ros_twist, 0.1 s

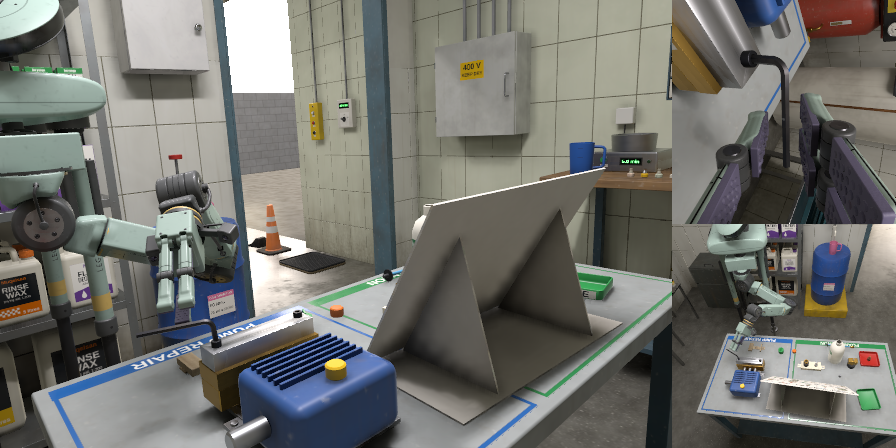R 759 -59 143, 66 -56 -50, 31 -40 86, 22. Base. Camera 1293 -399 361, -60 77 -20, 79 60 -6

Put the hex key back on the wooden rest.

twist: {linear: {x: 0.000, y: 0.000, z: 0.000}, angular: {x: 0.00, y: 0.00, z: 0.00}}
gripper: {position: 0.022}
cmd_vel: {linear: {x: 0.000, y: 0.000}, angular: {z: 0.00}}
